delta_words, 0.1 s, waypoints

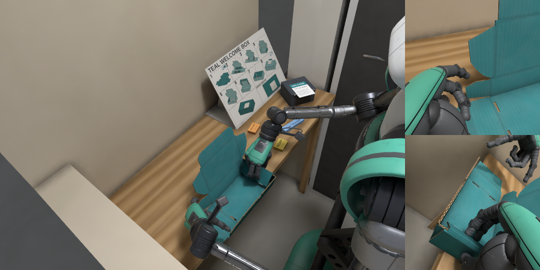R 102 867 654, -4 100 -1, -66 -4 -75, 25, tips 15 28 123, 24 67 124, 6 69 125, -10 41 61, -22 40 55. L -77 826 476, 38 82 42, 74 0 -67, 91, tips 8 27 116, 23 -115 118, 5 -42 108, -10 -40 66, -22 -39 59. Base. Camera 910, -9 70 71, 99 13 0

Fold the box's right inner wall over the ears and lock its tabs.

R right 0 tipaway 0 close 15t500507498i500495499m500499500r500500499l500500499 L right 5 down 7 away 5 tipaway 3 tipright 3 close 1t500500500i501490495m499506493r500500500l500500500 B500500500
